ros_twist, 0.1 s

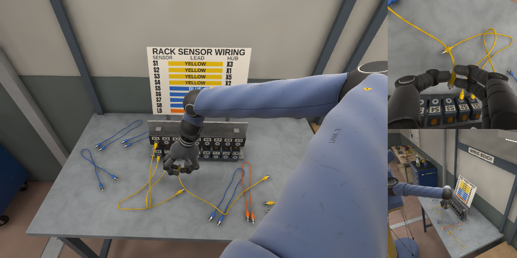R 678 -208 93, -5 21 -98, -4 98 22, 4, tips 0 -14 158, 15 12 160, -15 14 161. Base. Camera 157 -264 853, 72 -1 -70, -2 -100 0

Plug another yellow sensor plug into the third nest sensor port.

twist: {linear: {x: 0.161, y: 0.044, z: -0.111}, angular: {x: 0.12, y: -0.03, z: 0.02}}
gripper: {position: 0.000}
thumb: {thumb_x: 0.000, thumb_y: 0.000, thumb_z: 0.000}
index: {index_x: 0.000, index_y: 0.000, index_z: 0.000}
middle: {middle_x: 0.000, middle_y: 0.000, middle_z: 0.000}
cmd_vel: {linear: {x: 0.000, y: 0.000}, angular: {z: 0.00}}
